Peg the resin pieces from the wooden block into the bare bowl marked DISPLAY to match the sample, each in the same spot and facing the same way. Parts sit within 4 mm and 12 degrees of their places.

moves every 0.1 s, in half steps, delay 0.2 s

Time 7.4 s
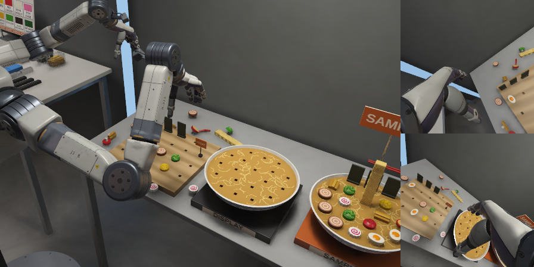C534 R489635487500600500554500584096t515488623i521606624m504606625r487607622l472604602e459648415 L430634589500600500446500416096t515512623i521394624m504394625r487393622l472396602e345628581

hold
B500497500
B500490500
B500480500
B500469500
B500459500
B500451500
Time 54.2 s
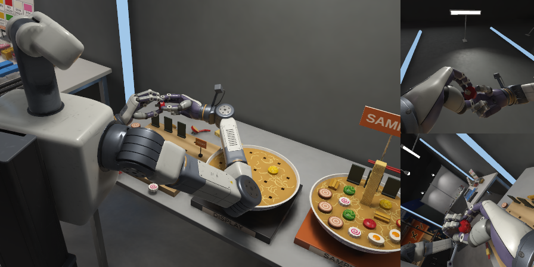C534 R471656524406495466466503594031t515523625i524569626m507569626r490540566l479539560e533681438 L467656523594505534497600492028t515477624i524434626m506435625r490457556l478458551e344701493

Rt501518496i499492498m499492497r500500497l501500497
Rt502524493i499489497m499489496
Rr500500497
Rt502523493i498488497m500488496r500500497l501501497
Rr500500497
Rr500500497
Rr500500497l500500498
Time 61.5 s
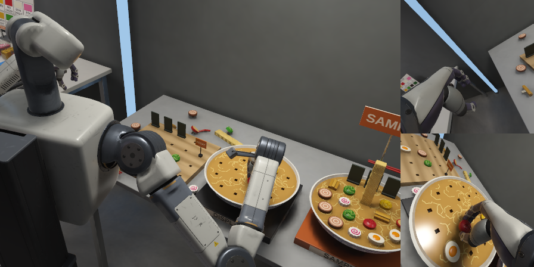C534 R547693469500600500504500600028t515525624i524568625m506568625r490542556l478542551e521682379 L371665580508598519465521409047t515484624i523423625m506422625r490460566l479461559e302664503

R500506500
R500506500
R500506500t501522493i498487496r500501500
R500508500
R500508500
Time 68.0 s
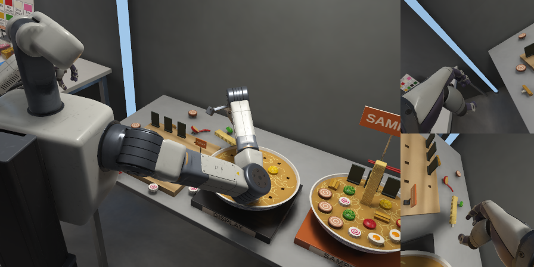C534 R539690547531595510475498597027t515518624i515576625m506544574r490540566l479539559e538672443 L370665580507598519465520409047t515484624i523423625m506422625r490460566l479461559e302664503

R484550601504488486500
R486556597504488486500
R486558594504490489500
R487556588504490489500
R495554563504492492500
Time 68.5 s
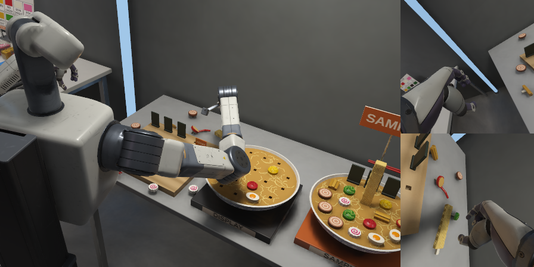C534 R535701574541590516464500593028t515517624i515576625m506544574r490540566l478539560e526672465 L370665580507598519465521409047t515484624i523423625m506422625r490460566l479461559e302664503

R502548534
R506532513
R503514503502500499500
hold
hold
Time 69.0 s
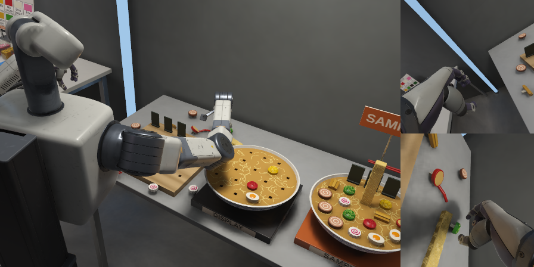C534 R535712588545587519459501591028t515517624i515576625m506544574r490540566l478539560e515670477 L370665580507598519465521409047t515484624i523423625m506422625r490460566l479461559e302664503

hold
R506516501501498502500
R510532502
R511538504500498503500
R509532505
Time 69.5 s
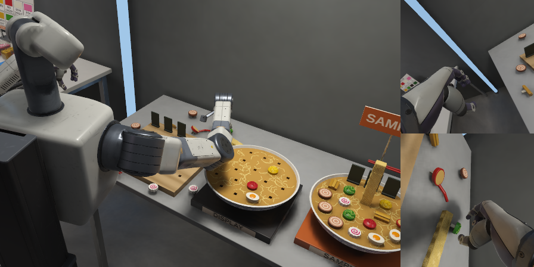C534 R535714588545587520459500591028t515517624i515576625m506544574r490540566l478539560e515671477 L370665580508598519465521409047t515484624i523423625m506422625r490460566l479461559e302664503

R508526504
R507524502
R504514502
hold
hold
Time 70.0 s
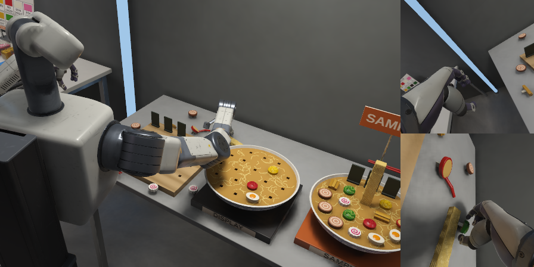C534 R538722589544588520458500591028t515517624i515576625m506544574r490540566l478539560e512671479 L370665580508598519465521409047t515484624i523423625m506422625r490460566l479461559e302664503

hold
Rt500505500i500496500
hold
hold
Rt500504500i500497500
Ri500497500
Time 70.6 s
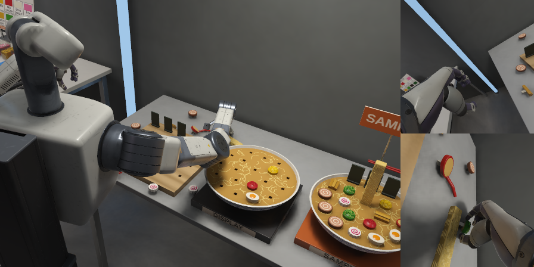C534 R538723589544588520458500591022t515521624i515573625m506544574r490540566l478539560e512671479 L370665580508598519465521409047t515484624i523423625m506422625r490460566l479461559e302664503

Ri500497500
Rt500499500i500501500
Rt501511498i501490498m500500498r500500498l500500499
Rt502522494i503479494m500500497r500500497l501500497
Rt503530490i504471490m500500497
Rm500500497r500500497
Rt502529490i503471490m500500497r500500497l501500498
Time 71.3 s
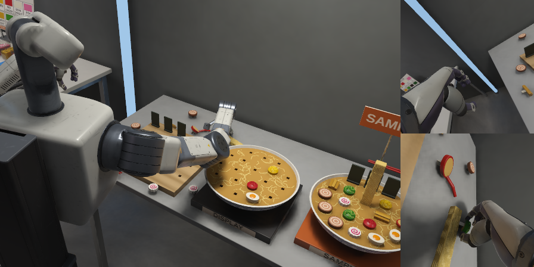C534 R538723589544588520458500591017t515525624i516570625m506544573r490540565l478539559e512671479 L370665580508598519465521409047t515484624i523423625m506422625r490460566l479461559e302664503

Rt503529490m500500497l501500498
Rm500500497r500500497l500500498
Rm500500497r500500497l500500498
hold
Rm500500497r500501497l500501498
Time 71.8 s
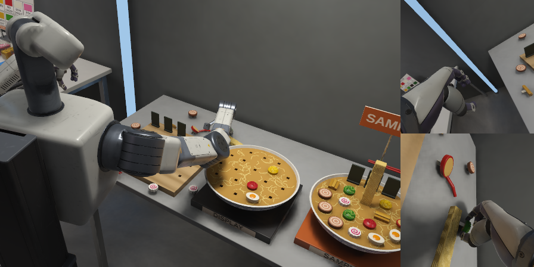C534 R538723589544588520458500591016t515525624i514569625m506544568r490540561l479539555e512671479 L370665580508598519465521409047t515484624i523423625m506422625r490460566l479461559e302664503

hold
hold
R499482498m500501498r499501499l500501499
R495462494
R495444478500504497500
R494438458501510492500t502530490r500501499l500501499
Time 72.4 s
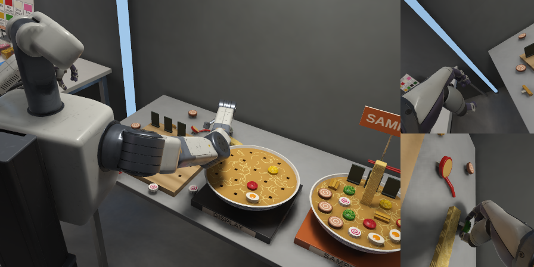C534 R538721589544588520458500591017t515525624i514569625m506544564r490541557l478541552e513671479 L370665580508598519465521409047t515484624i523423625m506422625r490460566l479461559e302664503

R494430438500514487500
R493426425497518484500
R497426420496520483500
R496428419498522481500
R496432416498522481500
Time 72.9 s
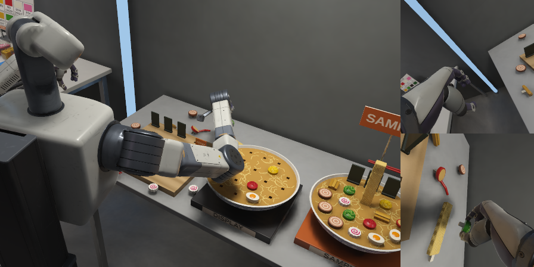C534 R536703575554583515469504595017t515526624i514570625m506545563r490542556l478542551e523674466 L370665580508598519465521409047t515484624i523423625m506422625r490460566l479461559e302664503

R496440410498524481500
R497452404498526478500
R496464400495528475500
R496480400495530475500
R496494403497530474500
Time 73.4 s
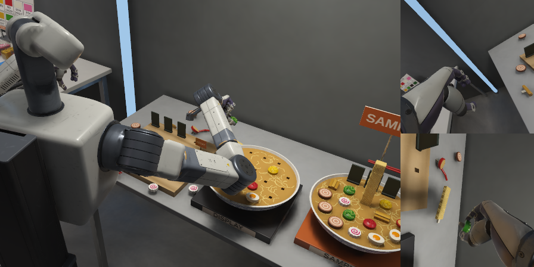C534 R536687551570571501490508599017t515526624i514570625m506545563r490542556l478542551e531675454 L370665580508598519465521409047t515484624i523423625m506422625r490460566l479461559e302664503

R496502403496532473500
R496504400496532473500e509504470
R498506399495530475500
R498506399495530475500
R495506414496524480500e492526471
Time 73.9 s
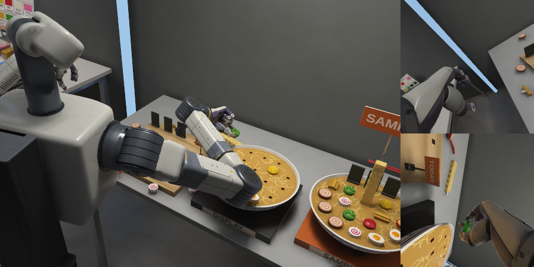C534 R535685527581555482516509598017t515526624i514570625m506545563r490542556l478542551e534677445 L370665580508598519465521409047t515484624i523423625m506422625r490460566l479461559e302664503

R496504431497518484500e454572463
R499506439497516487500e432590457
R500508430496520485500e430582449
R499508410496522480500e433570436
R499512398496524480500e436560421
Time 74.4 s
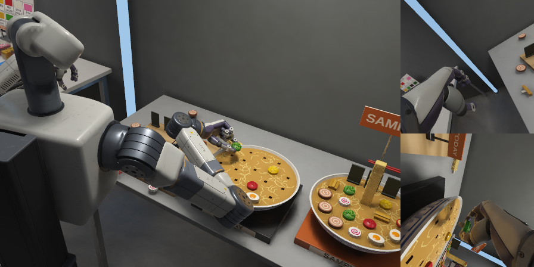C534 R534686503584541464537506593017t515526624i514570625m506545563r490542556l478542551e527688434 L370665580508598519465521409047t515484624i523423625m506422625r490460566l479461559e302664503

R499516398496522480500e438550414
R498522419497518484500e440538423
R498534453497512490500e443532443
R499534483e457520466
R500522497e477510485
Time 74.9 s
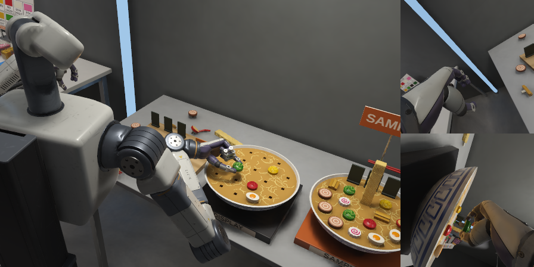C534 R534688481582528450552500585017t515526624i514570625m506545563r490542556l478542551e511702415 L370665580508598519465521409047t515484624i523423625m506422625r490460566l479461559e302664503

R501508502499500498500
hold
hold
Rt501529489r500501500
R498502501501502502500e488506504
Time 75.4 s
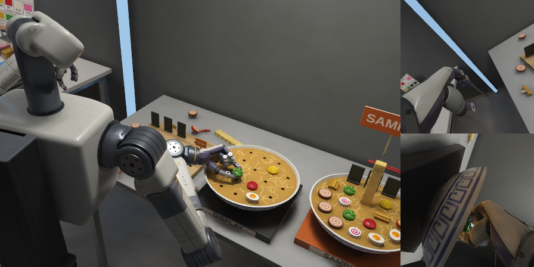C534 R534693479581526448554500584017t515526624i514570625m506545563r490542556l478542551e506705411 L370665580508598519465521409047t515484624i523423625m506422625r490460566l479461559e302664503

R498504501500506503500e476512509
R498506501500508503500e470516511
R498506501500508503500
R500506500501506502500e474512506
R502506499e473510499
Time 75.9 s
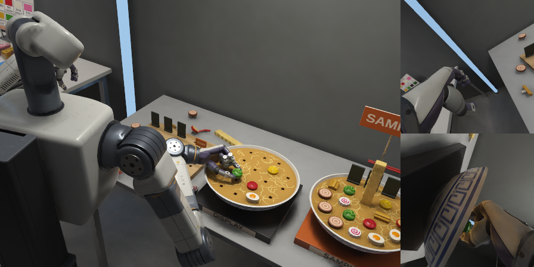C534 R534694479578527444558501582016t513526624i514570625m506545563r490543556l478542551e502707412 L370665580508598519465521409047t515484624i523423625m506422625r490460566l479461559e302664503

R499506498e473510496
R499504498e478508495
R500504500t504529490e476506496
R500506500e479506496
Re486504499
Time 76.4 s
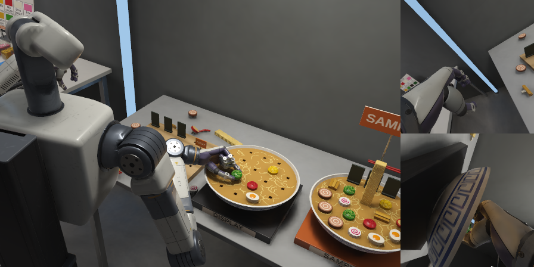C534 R533695478577528443559501580016t513526624i514570625m506545563r490543556l478542551e495710412 L370665580508598519465521409047t515484624i523423625m506422625r490460566l479461559e302664503

hold
hold
hold
R500502500500492500500
R499502498500486500500
R499502496500482500500
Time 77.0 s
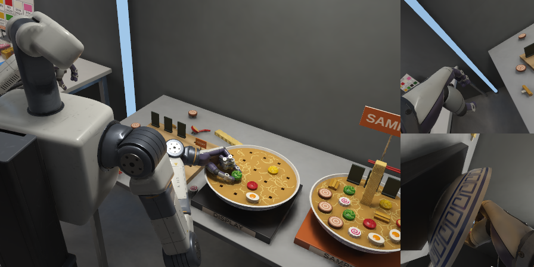C534 R533696478577528443559501581017t513526624i514570625m506545563r490543556l478542551e492711412 L370665580508598519465521409047t515484624i523423625m506422625r490460566l479461559e302664503

R499502496500480500500
R499502496500480500500
R499502496500482500500
R499502496500488500500
hold
